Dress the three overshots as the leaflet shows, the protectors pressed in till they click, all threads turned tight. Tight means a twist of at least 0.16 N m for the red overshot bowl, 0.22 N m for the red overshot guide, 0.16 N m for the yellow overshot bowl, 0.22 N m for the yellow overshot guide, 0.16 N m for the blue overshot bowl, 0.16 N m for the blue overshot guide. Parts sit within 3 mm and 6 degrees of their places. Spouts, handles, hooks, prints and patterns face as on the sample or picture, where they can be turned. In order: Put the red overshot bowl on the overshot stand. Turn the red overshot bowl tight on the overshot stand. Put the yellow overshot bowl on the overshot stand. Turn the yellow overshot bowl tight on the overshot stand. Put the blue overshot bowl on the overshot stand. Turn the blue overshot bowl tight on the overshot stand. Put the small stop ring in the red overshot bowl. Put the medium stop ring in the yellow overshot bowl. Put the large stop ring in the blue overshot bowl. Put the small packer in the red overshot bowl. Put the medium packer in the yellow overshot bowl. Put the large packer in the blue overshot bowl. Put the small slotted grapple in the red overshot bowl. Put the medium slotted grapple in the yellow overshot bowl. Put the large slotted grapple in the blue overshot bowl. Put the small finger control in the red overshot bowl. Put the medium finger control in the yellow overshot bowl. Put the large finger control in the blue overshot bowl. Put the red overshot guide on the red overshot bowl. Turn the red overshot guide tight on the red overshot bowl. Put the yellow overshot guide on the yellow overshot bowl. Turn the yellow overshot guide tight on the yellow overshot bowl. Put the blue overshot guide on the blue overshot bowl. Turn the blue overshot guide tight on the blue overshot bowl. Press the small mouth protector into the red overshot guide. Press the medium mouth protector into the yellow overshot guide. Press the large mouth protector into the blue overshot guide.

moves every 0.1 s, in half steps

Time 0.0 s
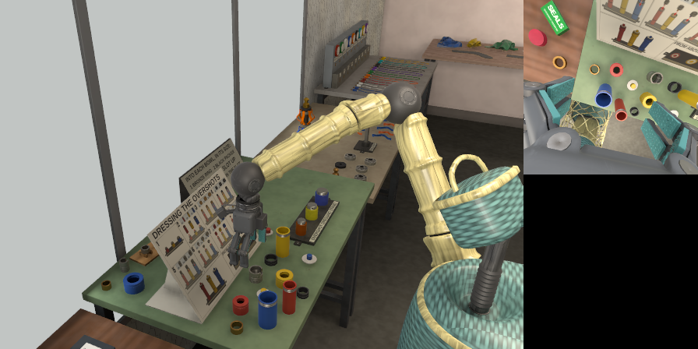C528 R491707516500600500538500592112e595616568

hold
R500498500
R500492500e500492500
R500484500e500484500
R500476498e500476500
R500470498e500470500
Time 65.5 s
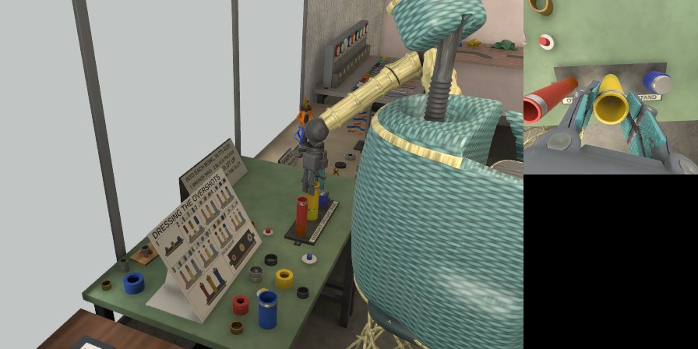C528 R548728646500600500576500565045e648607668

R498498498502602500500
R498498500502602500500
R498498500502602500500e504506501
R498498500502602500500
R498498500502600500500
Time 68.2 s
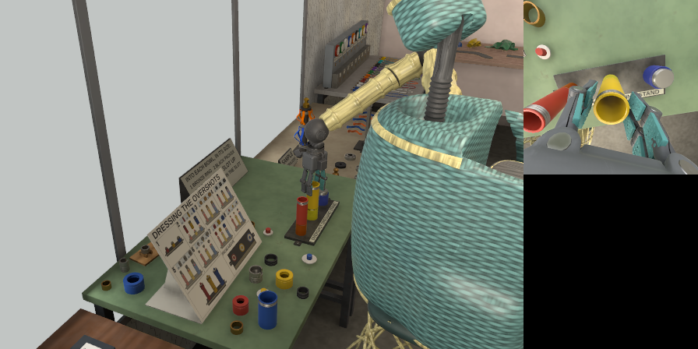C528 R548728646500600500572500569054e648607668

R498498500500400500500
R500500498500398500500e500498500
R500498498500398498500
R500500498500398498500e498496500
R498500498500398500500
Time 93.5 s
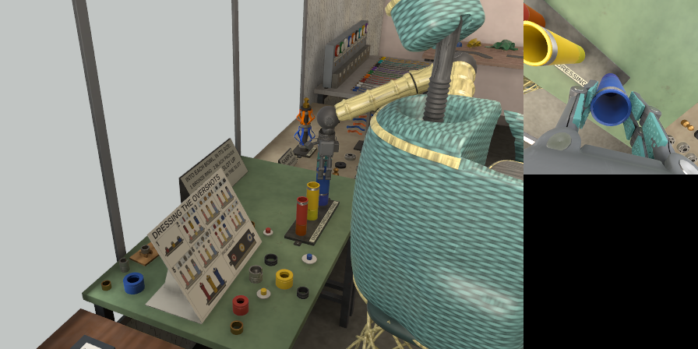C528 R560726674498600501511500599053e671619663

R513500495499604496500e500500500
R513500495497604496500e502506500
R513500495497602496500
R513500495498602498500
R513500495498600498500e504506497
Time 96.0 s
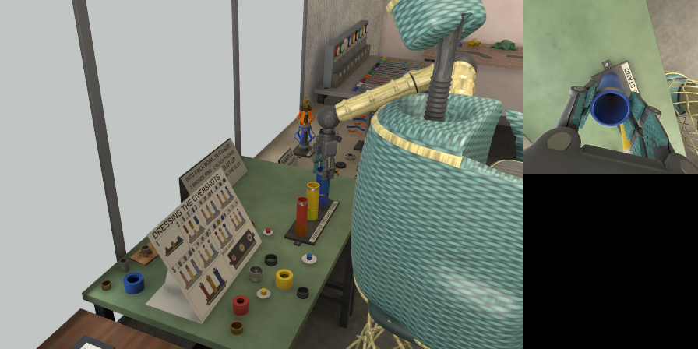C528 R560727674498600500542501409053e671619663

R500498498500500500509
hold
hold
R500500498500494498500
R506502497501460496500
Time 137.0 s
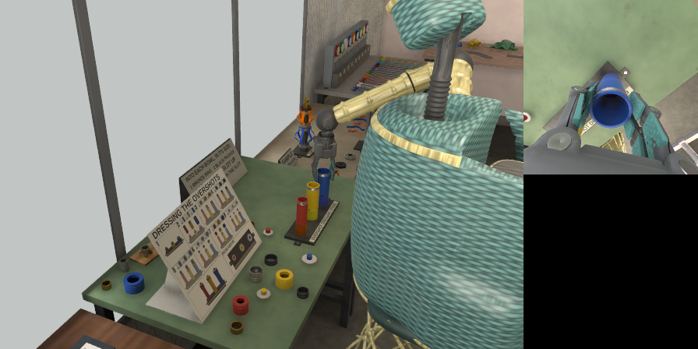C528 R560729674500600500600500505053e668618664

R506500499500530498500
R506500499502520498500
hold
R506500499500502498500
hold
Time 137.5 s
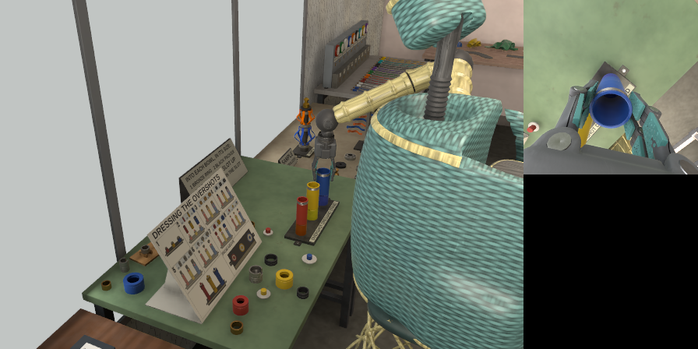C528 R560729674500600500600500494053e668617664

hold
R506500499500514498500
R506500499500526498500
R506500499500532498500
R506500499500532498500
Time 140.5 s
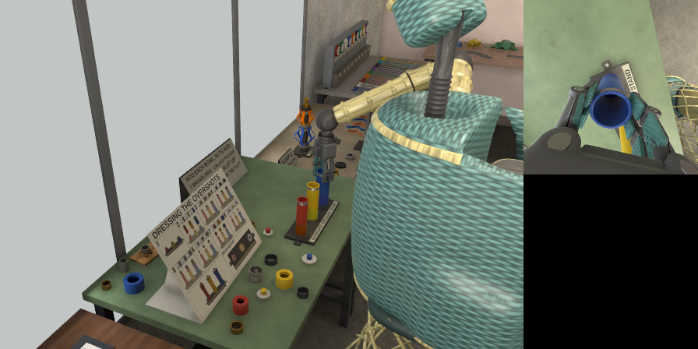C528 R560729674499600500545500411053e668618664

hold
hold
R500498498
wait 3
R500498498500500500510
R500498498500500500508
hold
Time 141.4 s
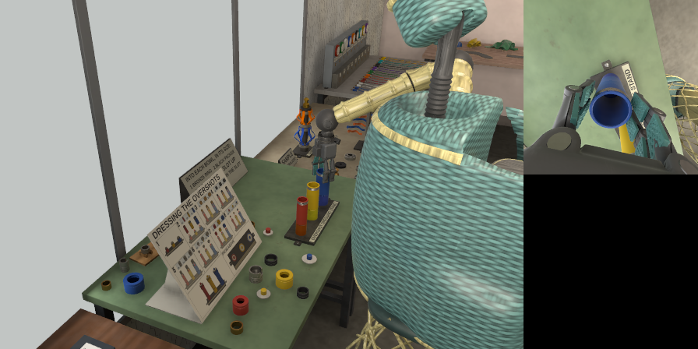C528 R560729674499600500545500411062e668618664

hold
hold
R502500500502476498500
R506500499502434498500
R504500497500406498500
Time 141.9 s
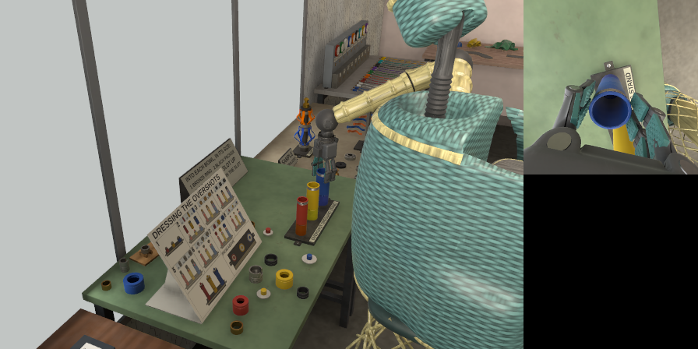C528 R560729674500600500563500423061e668617664

R504500497498398500500e506504499
R500500498498398500500
R500500500500398500500
R498498498500398500500e500502500
R500498498500400500500
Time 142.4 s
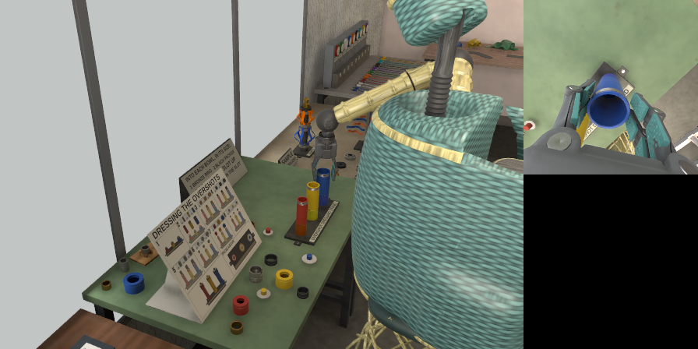C528 R561730674500600500600500507061e668617664

R502500498500412500500
R500498498500448500500
R500500498
hold
R500498498500500500483
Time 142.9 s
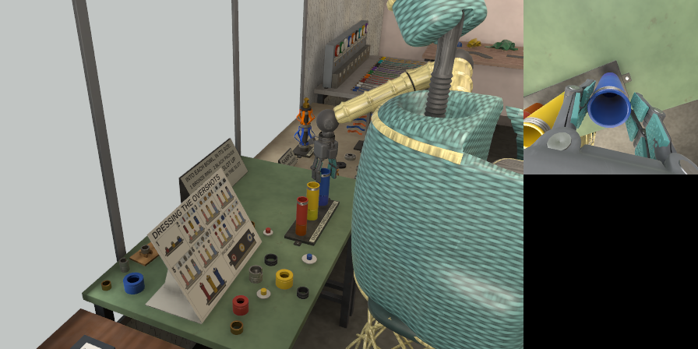C528 R561730674500600500588500547061e668617664

R500498498
hold
hold
R504500501
hold
hold
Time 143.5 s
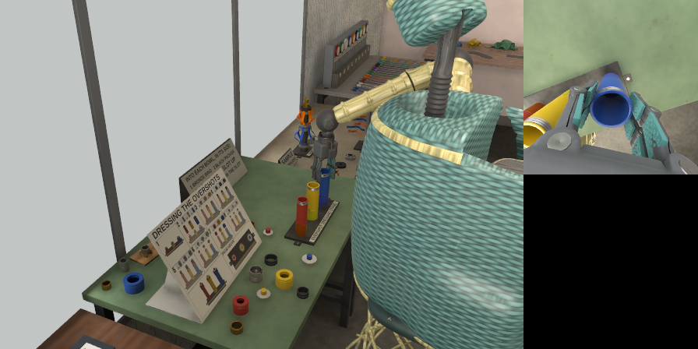C528 R560730674499600500588501547053e668617664

R504500501502514498500
R504500501502528498500
R506500501502532498500
R504500501500532498500
R504500501500532498500e502506500
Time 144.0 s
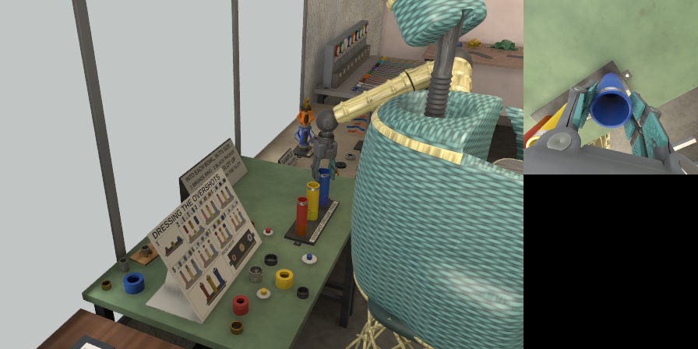C528 R560730674500600499597501525053e667616664

R504500501502530498500
R506500501502520498500
hold
hold
R506500499500514498500
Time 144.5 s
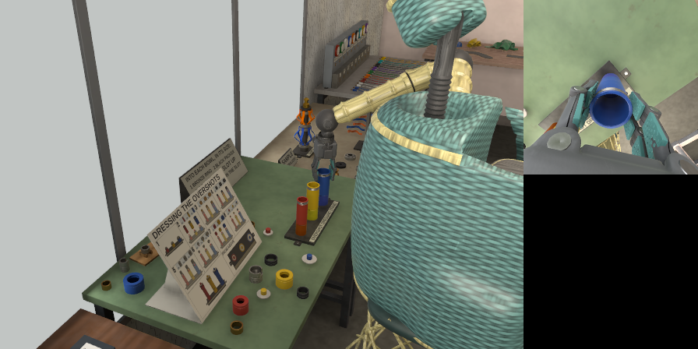C528 R560730674500600500599500513053e668617664

R506500499500528498500
R506500499502532498500
R506500499502532498500
R506500499500534498500
R506500499500532498500
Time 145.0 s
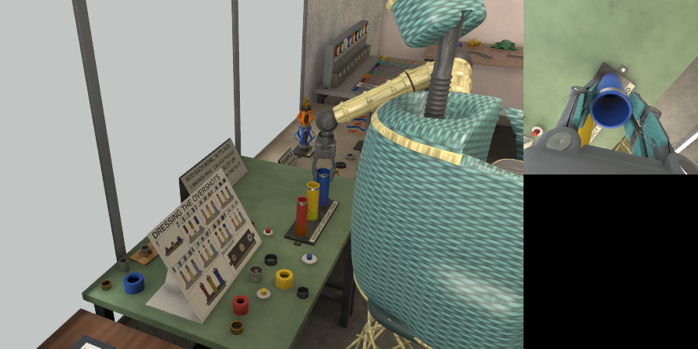C528 R560730674500600500599500485053e667617664

R506500499500520498500
hold
hold
R500498498500500500500
hold
hold
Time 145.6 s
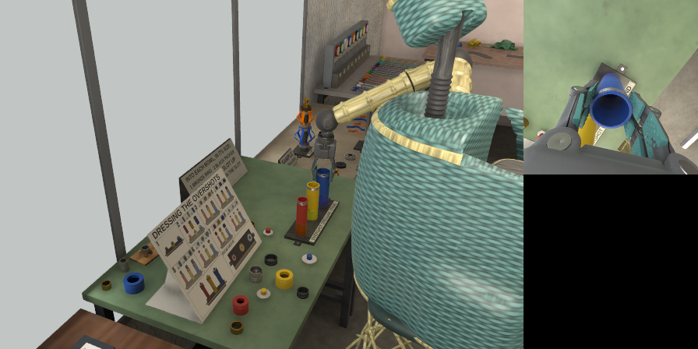C528 R560730674500600500598500480053e667616664

hold
R500498498
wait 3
R500498498500500500511
hold
hold
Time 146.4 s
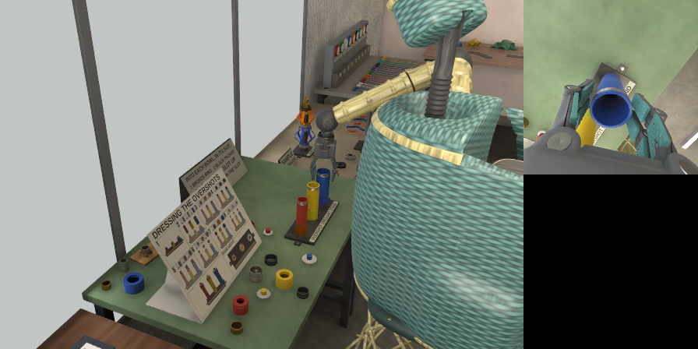C528 R560730674500600500598500480064e667616664

hold
hold
R502488500500502500500
R504472499502504498484
R499448494502502500500
R490426488500498500500
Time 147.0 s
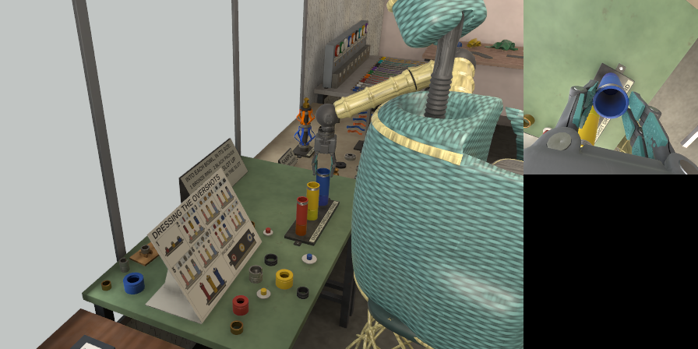C528 R560723674500600500598500479053e670616663

R470424473498492500500
R440422454500486502500e457456508
R424448441502478500500e428448516
R415468439500472500500e423456515
R413474441498468502500e433464511
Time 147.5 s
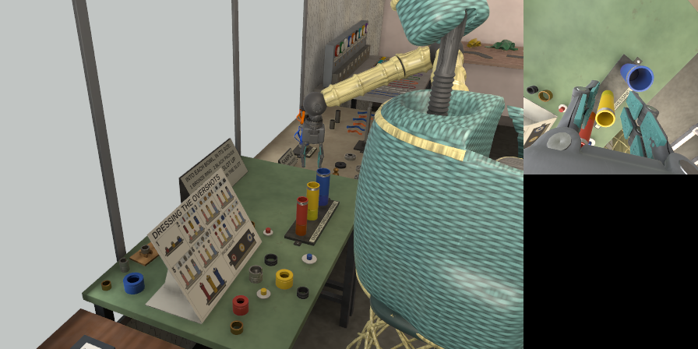C528 R544709663499600500600501497048e657605666

R417472440501466504500e434470508
R422470442501464504500e436474506
R422474446499464504500e438476504
R424476453499464506500e437478502
R429478459499464506500e435478500
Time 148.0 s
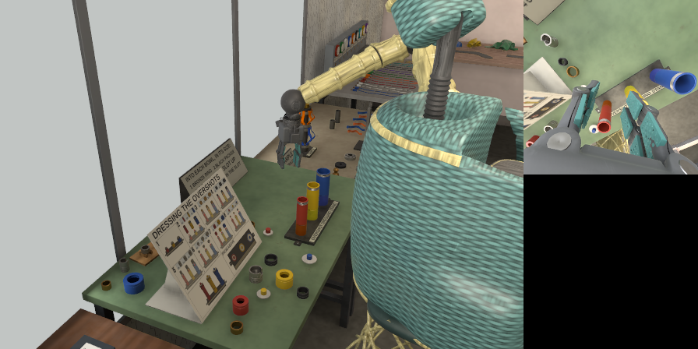C528 R522701647496600500595504530048e636595667

R431478458499464506500e428476497
R428474451501464504500e428478495
R420470442503464504500e423478492
R417470440503464504500e425480490
R420472444501466506500e431482489
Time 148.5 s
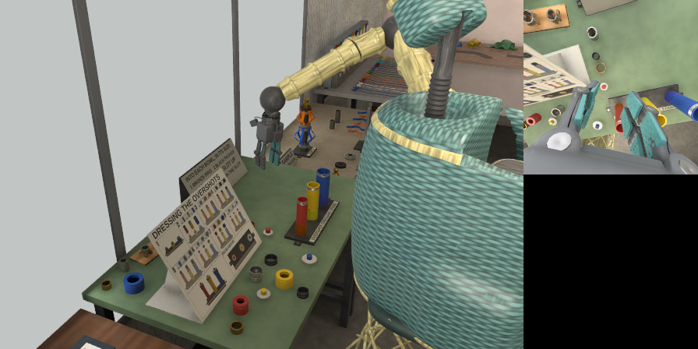C528 R502695633493600499580506560048e614589665

R425472449501466506500e430484487
R428472453503464506500e428486485
R425474449503464504500e428490483
R420474446503464504500e427490481
R420472444503464506500e429490479
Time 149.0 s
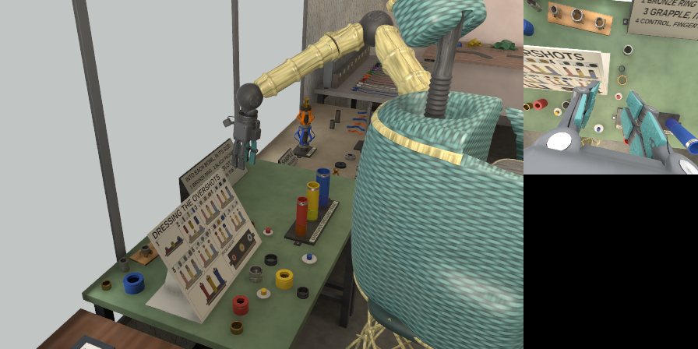C528 R481687619490599499555507583048e594585661

R422474446503466506500e431494479
R425482447503466506500e428500477
R423488447503464506500e426502473
R420494446505464505500e423506472
R420496444505468503500e423510470
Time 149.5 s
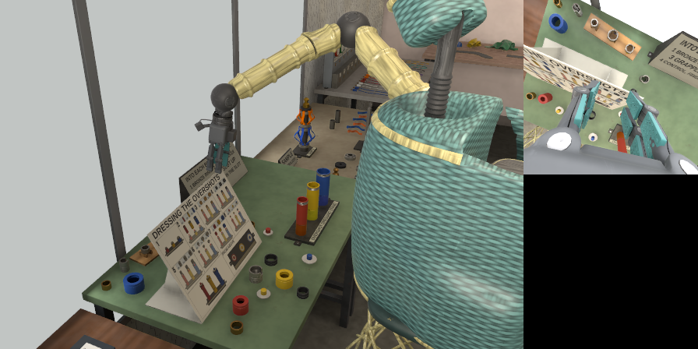C528 R460684605486599498525505597048e574584654

R420498444503474504500e424508466
R420500446503480504500e424512464
R420504446503486504500e423512460
R420514446501492504500e423516458
R422526446500496502500e422522454
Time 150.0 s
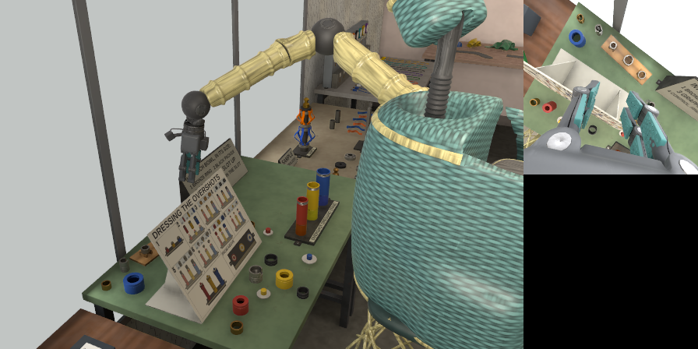C528 R439686590485599498510504599048e552588643

R425544447e420534452
R429560450e422542452
R432568454e426548453
R433570456e430552452
R435570455e433552450
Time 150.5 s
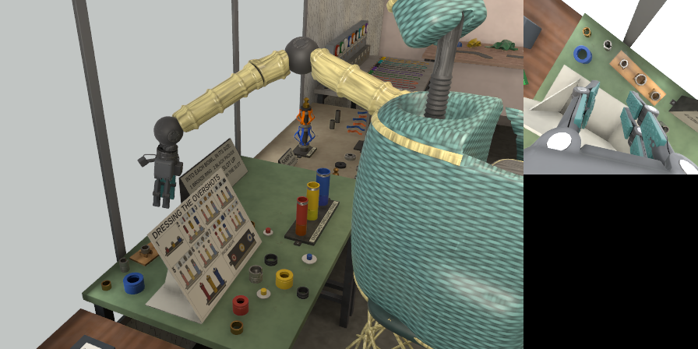C528 R420702577485599498510504599048e531600630

R435570455e435558447
R434572453e436562443
R435572455e440564440
R435570455e441568436
R433570456e444568429
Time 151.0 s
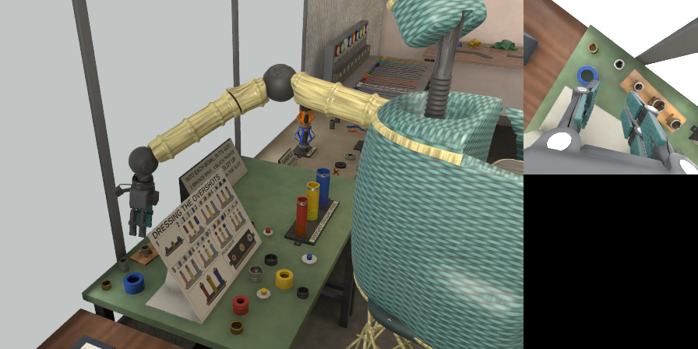C528 R402721564485599497509504599048e514617614

R433570456e447570425
R435572455e451578422
R435572457
R435572457
R442570460502502502500
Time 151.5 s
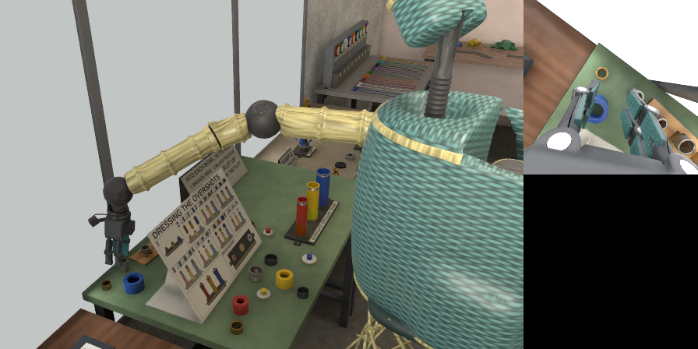C528 R384740551485599497510504599048e501638591

R451572467
R466560480
R484544493e497550464
R496524503e502526491
R503510504
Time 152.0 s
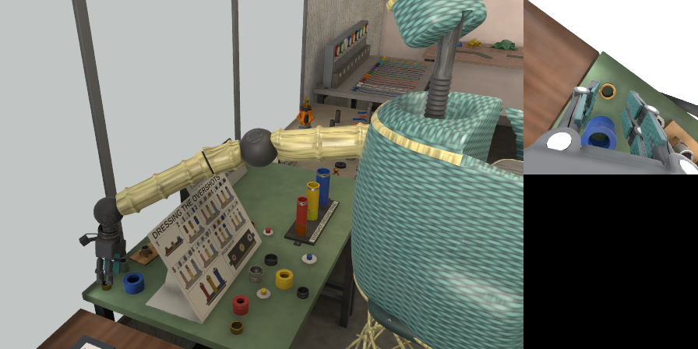C528 R378752547485599498510504599048e497654575

hold
hold
hold
hold
hold
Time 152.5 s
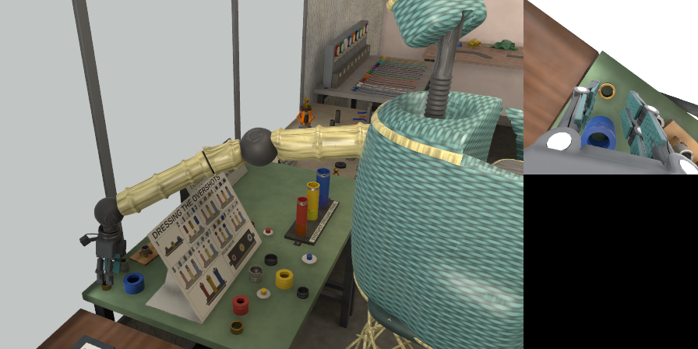C528 R378752547484599498510503599048e498653575

R501500504
hold
hold
hold
R495504495
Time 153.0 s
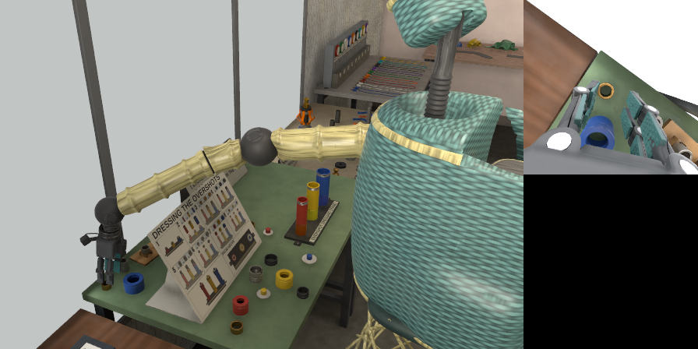C528 R378752548484599498510503599048e498653575

R490512490
R487522486
R490528490
R495528493
R498518500
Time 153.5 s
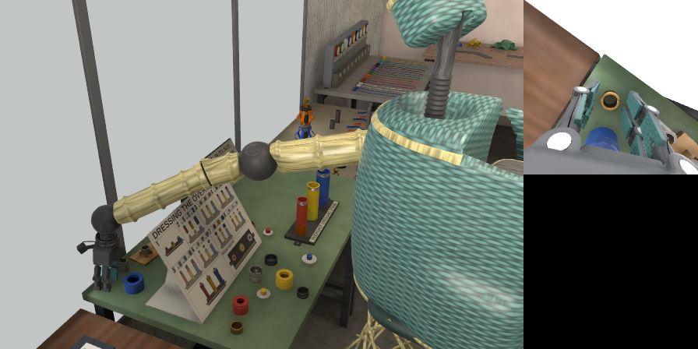C528 R376758545485599498510504599048e497660566

R500508500
R500502500
hold
R500500500500500500475
hold
hold
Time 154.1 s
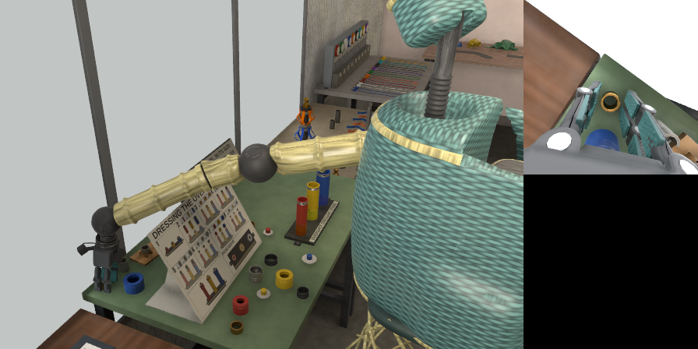C528 R375759545484599498510504599032e497662565

hold
hold
hold
R500480500500500500494
R502456502
R514428508
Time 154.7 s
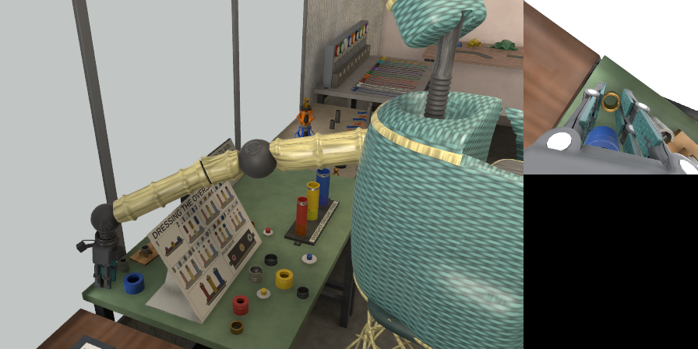C528 R375754546484599499510503599028e497657568

R531412512e510410594
R549406523e523398612
R562412529
R569416532
R571418531498500498500e542410592
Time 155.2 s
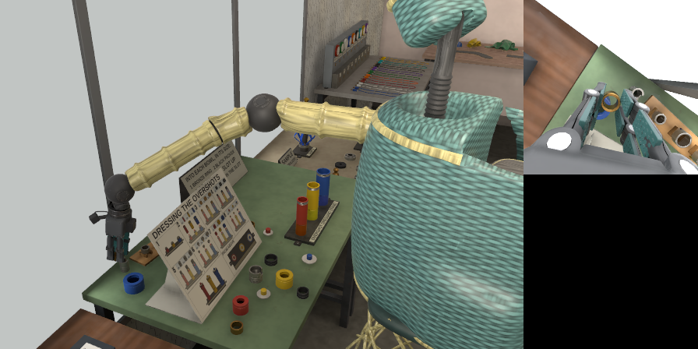C528 R389732552484599499510503599028e503630595

R573418531e549418588
R573418531e547422575
R571418531e552424568
R569418532
R569420532
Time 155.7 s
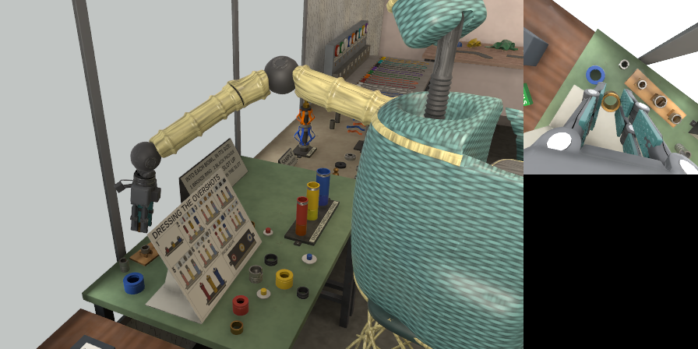C528 R408710561484599498510503599028e517608615

R571420531e559434556
R571420531e563440555
R571420533e567440552
R571420533e570440548
R576426534e572448547
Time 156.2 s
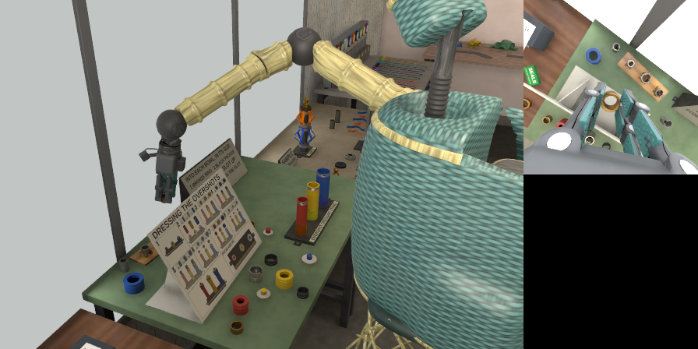C528 R427689570484599498510504599028e534590629

R584444537
R594464543
R598488546e584480555
R598506546e582496558
R598524544e579502552
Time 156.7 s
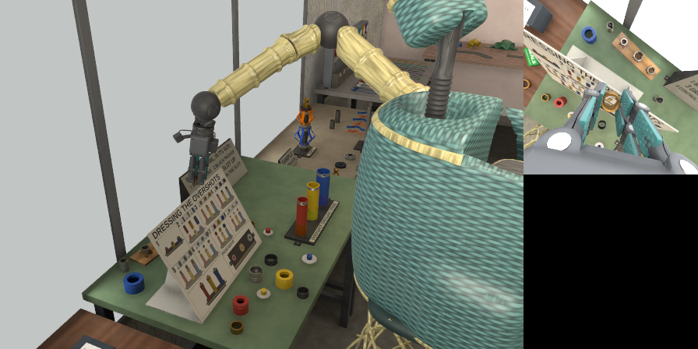C528 R452682581484599498511504599027e557582643

R596532543e578504548
R596536543e578508544
R596536543499500496500e580510544
R596536543e581514542
R594536543e585514541
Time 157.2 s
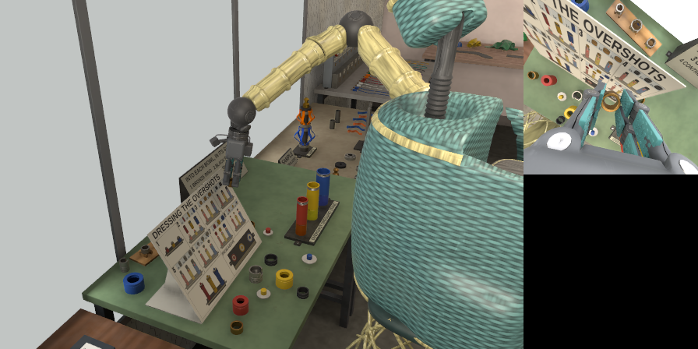C528 R478691593485599498511504599027e579584656

R596536543e586516537
R596536543e592518535
R596536543e593524531
R596536543e597526528
R596534543e601530526
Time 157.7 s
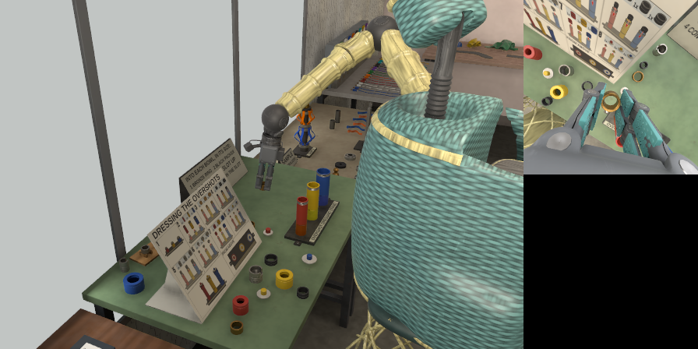C528 R504701605485599497510504599027e604590665

R596534543e604532521
R596536543e607536516
R593536541e610540512
R589534538e607542506
R578530534e598540502
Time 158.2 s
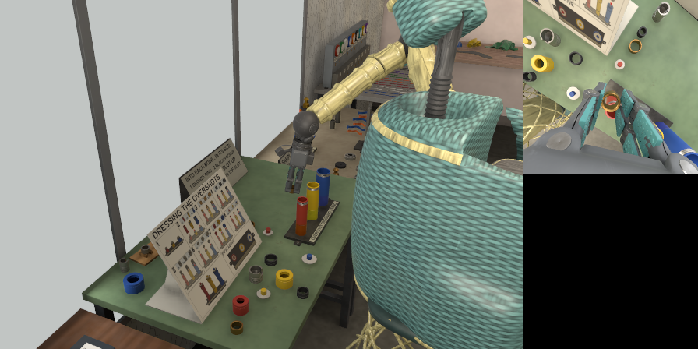C528 R529710617485599497510504599027e634601669

R551528523
R525526512
R507516503
hold
hold
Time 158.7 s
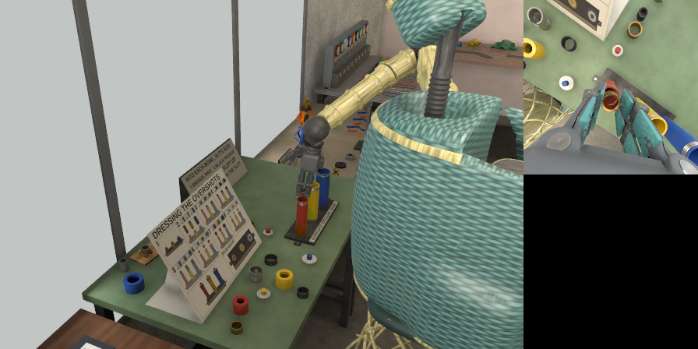C528 R536716620486599498510504599027e643606669

hold
hold
hold
R497498496
R497498494
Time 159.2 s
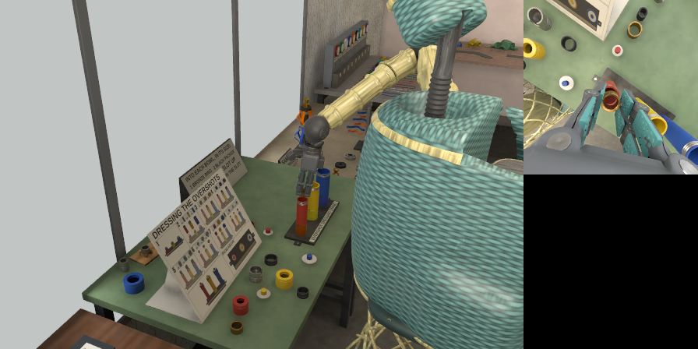C528 R536715620486599498511504599027e642605669

hold
hold
hold
R500502498
R500504498
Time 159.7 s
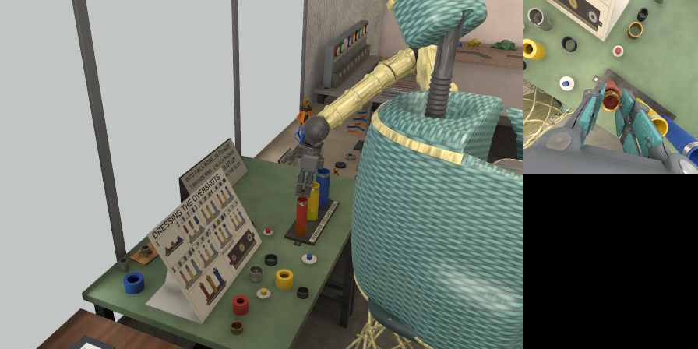C528 R536716620486599498511504599027e642605669

R500508498
R500508498
R500508498
R500508498
R500508500
